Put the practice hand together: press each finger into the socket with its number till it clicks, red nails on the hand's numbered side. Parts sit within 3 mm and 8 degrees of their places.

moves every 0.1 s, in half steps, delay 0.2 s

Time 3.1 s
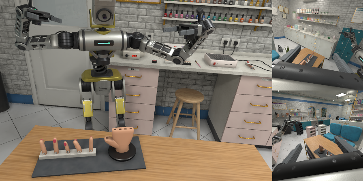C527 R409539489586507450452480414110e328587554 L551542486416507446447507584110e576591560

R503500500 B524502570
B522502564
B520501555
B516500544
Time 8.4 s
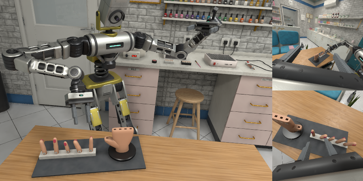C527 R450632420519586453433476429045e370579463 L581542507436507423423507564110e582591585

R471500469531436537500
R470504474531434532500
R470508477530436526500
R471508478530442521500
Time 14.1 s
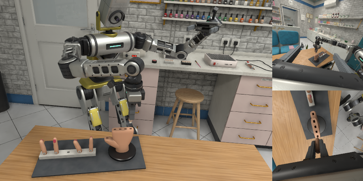C527 R503619419500600499484500599014e437578445 L581542507436507423423507564110e582592585

R500500500500500500500
hold
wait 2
R503512500
R503524500
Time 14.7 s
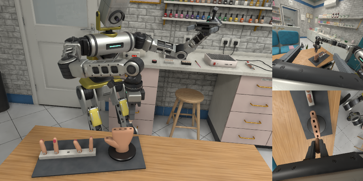C527 R503619419500600500484500599014e437578445 L581542507436507423423507564110e582592585

R503530500
R500528500
R500522500
R500516500
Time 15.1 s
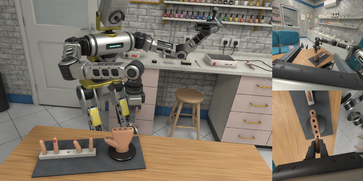C527 R504624419500600500484500599014e438581445 L581542507436507423423507564110e582592585

R500514500
R500514500
hold
hold
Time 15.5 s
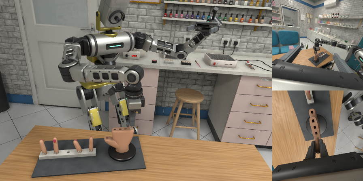C527 R504628419500600500484500599014e437582446 L581542507436507423423507564110e582592585

hold
R500508500
R500518500
R498524499
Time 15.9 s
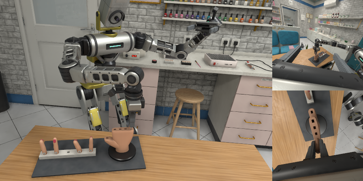C527 R504629419500600500484500599014e437583446 L581542507436507423423507564110e582592585

R498528499
R498528499
hold
hold
R500518500
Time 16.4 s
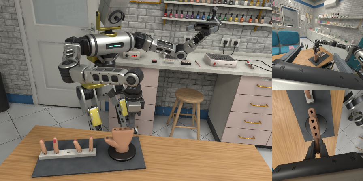C527 R504630420500600500484500599014e437583446 L581542508436507423423507564110e582592585

R500508500
R500500500
R500496500
hold
hold
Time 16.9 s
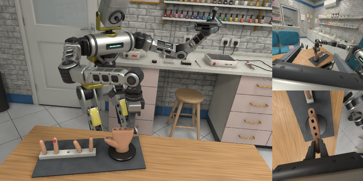C527 R504630419500600500484500599014e437583445 L581542507436507423423507564110e582592585

R501498498500500500522
hold
R500500500
hold
hold
